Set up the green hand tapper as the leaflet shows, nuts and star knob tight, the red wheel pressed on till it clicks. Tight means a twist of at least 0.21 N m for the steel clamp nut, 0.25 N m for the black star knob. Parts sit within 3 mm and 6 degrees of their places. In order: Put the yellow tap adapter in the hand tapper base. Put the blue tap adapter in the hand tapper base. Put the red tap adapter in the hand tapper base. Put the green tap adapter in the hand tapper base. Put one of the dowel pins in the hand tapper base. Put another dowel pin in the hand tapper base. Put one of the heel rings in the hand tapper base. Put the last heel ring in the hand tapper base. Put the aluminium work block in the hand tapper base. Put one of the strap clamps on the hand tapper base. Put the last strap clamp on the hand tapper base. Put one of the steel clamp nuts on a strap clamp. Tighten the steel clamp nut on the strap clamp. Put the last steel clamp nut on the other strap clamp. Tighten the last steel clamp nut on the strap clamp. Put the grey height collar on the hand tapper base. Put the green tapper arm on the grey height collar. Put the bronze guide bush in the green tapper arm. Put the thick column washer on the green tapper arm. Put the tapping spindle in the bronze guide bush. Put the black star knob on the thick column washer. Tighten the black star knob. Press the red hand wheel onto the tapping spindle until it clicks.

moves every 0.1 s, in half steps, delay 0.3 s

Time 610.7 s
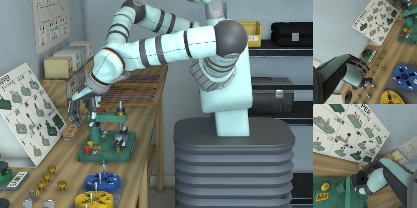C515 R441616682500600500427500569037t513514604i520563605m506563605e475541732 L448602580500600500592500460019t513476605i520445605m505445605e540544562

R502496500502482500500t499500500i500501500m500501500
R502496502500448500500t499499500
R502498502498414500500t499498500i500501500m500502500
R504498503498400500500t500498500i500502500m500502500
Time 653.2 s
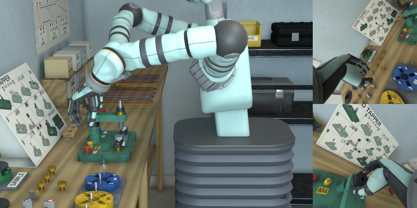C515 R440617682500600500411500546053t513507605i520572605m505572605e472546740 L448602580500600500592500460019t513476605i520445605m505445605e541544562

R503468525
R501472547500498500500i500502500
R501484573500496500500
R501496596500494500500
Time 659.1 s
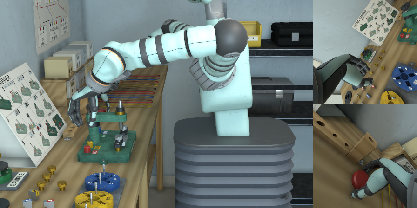C515 R432653796500600500403500525059t513503605i520575606m505574605e513569817 L448602581500600500592500460019t513476605i520445605m505445605e540544562

Rt500504500i500496500m500495500
Rt500504500i500496500m500495500
Rt500504500i500495500m500495500
Rt500499500m500500499
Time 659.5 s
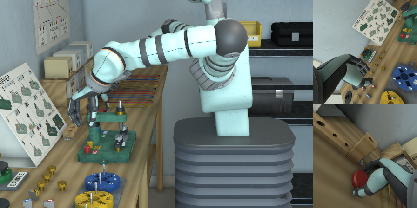C515 R432653796500600500403500525050t513507605i520570606m505569605e513569817 L448602581500600500592500460019t513476605i520445605m505445605e540544562

Ri500495500m500501500
Rt500504500i500499500m500497500
Rt501513499i500496499m500493499
Rt501521498i499493499m500490498
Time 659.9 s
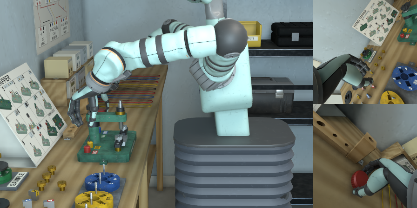C515 R432653796500600500403500525048t513506605i520567606m505568605e513569817 L448602581500600500592500460019t513476605i520445605m505445605e540544562

Rt501521497i499492498
Rt501521497i499490499m500489498
hold
Rm500489497
hold
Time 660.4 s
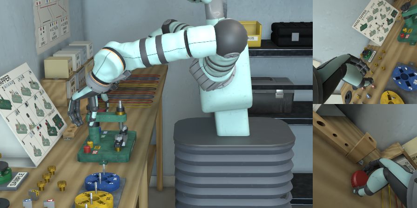C515 R432653796500600500403500525044t513509605i520566605m505566605e513569817 L448602581500600500592500460019t513476605i520445605m505445605e540544562

hold
R502486500
R502474500
R502462498500498500500
R503450496500494498500
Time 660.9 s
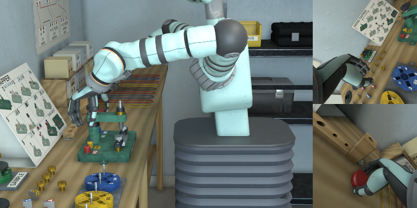C515 R433653796500600500403500525044t513509605i520566606m505566605e513569817 L448602581500600500592500460019t513476605i520445605m505445605e540544562

R503430494502488498500
R505416485502482498500
R512416459500478498500
R516422436500478498500
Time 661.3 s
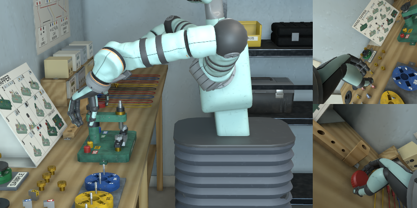C515 R433641796500600501402500520044t513509605i520566606m505566605e517563818 L448602581500600500592500460019t513476605i520445605m505445605e540544562

R521440419501478496500e499474494
R524456405501476496500
R525466399501476496500
R525474399501476496500
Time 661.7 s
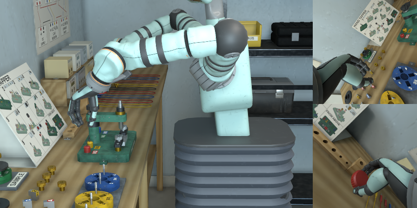C515 R435626786501600502400501506044t513509605i520566606m505566605e520558818 L449602581500600500592500460019t513476605i520445605m505445605e540544562

R527476397501476496500
R527476397501478496500
R525474399501478496500
R527476399501476496500e449480468
